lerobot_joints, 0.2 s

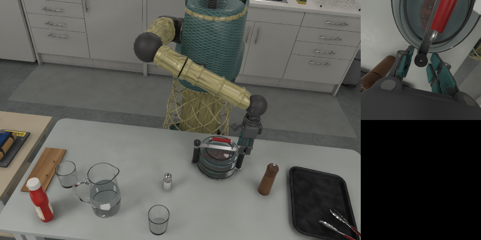R joints 106 -3 72 94 106 71 171, 593 301 147, 0 0 -100, -98 -18 0, 42. Torso joints 565. Base. Camera 1578 202 1071, -75 -15 -65, -26 96 7
{"j1.pos": 106.3, "j2.pos": -3.3, "j3.pos": 72.0, "j4.pos": 93.6, "j5.pos": 105.8, "j6.pos": 70.6, "j7.pos": 171.0, "grip.pos": 37, "t1.pos": 564.8, "forward.pos": 0.0, "left.pos": 0.0, "turn_left.pos": 0.0}

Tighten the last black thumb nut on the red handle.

{"j1.pos": 105.7, "j2.pos": -2.8, "j3.pos": 73.2, "j4.pos": 93.6, "j5.pos": 105.1, "j6.pos": 71.8, "j7.pos": 157.1, "grip.pos": 37, "t1.pos": 564.8, "forward.pos": 0.0, "left.pos": 0.0, "turn_left.pos": 0.0}
